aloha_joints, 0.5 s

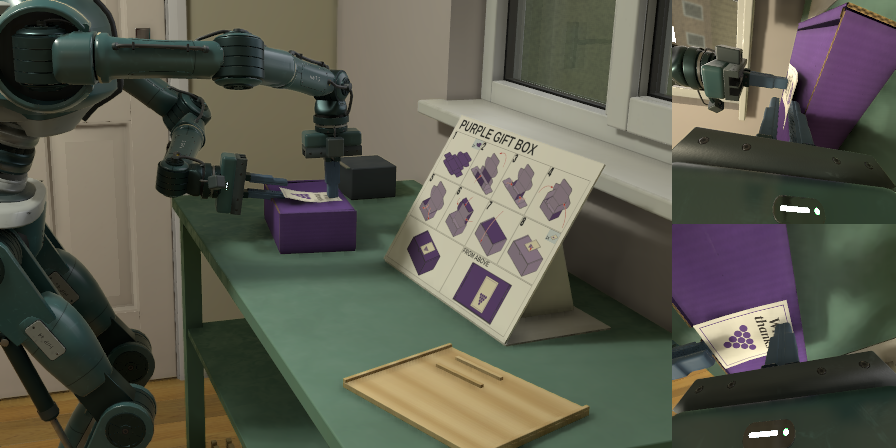R joints 90 6 -108 58 98 -74 -38, 562 -29 93, 3 -1 -100, 100 0 3, 0. L joints 53 10 -105 103 -31 -99 11, 458 -28 101, 99 -1 -13, -13 0 -99, 15. Torso joints 368. Base. Camera 205 -1876 581, 19 94 -28, 98 -19 2
[0.931, 0.178, -1.834, 1.790, -0.540, -1.727, 0.200, 0.14, 1.569, 0.100, -1.884, 1.020, 1.703, -1.295, -0.667, 0.00, 0.368, 0.000, 0.000, 0.000]

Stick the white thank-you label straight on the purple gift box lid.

[0.927, 0.170, -1.853, 1.851, -0.534, -1.793, 0.184, 0.14, 1.555, 0.091, -1.890, 1.005, 1.699, -1.290, -0.672, 0.00, 0.367, 0.000, 0.000, 0.000]
